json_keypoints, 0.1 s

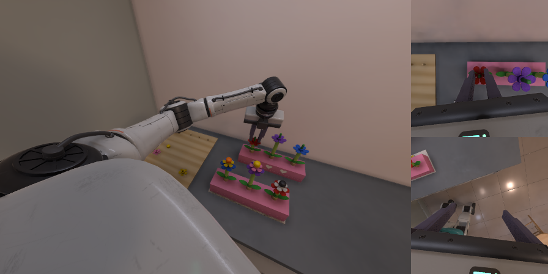R 366 -246 339, 0 0 -100, 0 -100 0, 128. L 606 310 133, 23 16 -96, 57 -82 0, 25. Base. Head 51 40. Camera 124 66 551, 48 60 -64, 78 -63 0
{"right": {"points": [365.4, -246.0, 459.3, 365.7, -172.0, 339.3, 365.4, -320.0, 339.3]}, "left": {"points": [579.0, 291.3, 248.2, 619.2, 291.9, 132.9, 593.8, 328.8, 132.9]}, "base": [0.0, 0.0, 0.000], "head": [0.891, 0.693]}

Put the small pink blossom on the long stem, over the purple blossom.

{"left": {"points": [577.0, 290.4, 254.1, 617.1, 291.0, 138.9, 591.8, 327.8, 138.9]}}
